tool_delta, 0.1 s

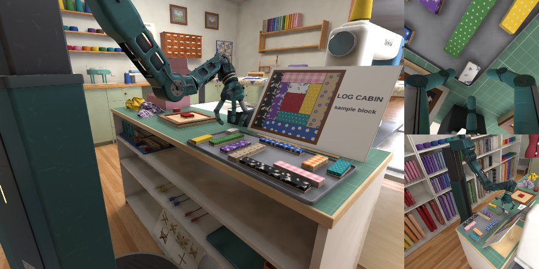R 120 208 810, 0 100 0, -70 0 72, 68, tips 0 -43 150, 36 21 148, -37 22 150. Base. Camera 261, 0 31 95, 100 1 0

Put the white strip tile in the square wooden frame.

R500501511500500501487t500508490i496498493m507496490 B500500500
